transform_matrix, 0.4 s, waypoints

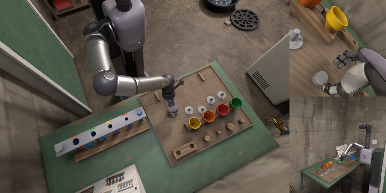R 477 16 67, -1 0 -100, 97 -23 -1, 44, tips 12 11 104, 20 68 105, 5 68 106, -8 34 55. Base. Camera 616 -201 869, -33 15 -93, 49 87 -3
matrix: 0.232 0.973 -0.009 0.477 0.973 -0.232 0.000 0.016 -0.002 -0.008 -1.000 0.067; gripper: 0.044; thumb: 0.012 0.011 0.104; index: 0.020 0.068 0.105; middle: 0.005 0.068 0.106; ring: -0.008 0.034 0.055
base: 0.000 0.000 0.000

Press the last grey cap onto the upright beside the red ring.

matrix: 0.232 0.973 -0.009 0.475 0.973 -0.232 0.001 0.017 -0.002 -0.009 -1.000 0.057; index: 0.020 0.067 0.105
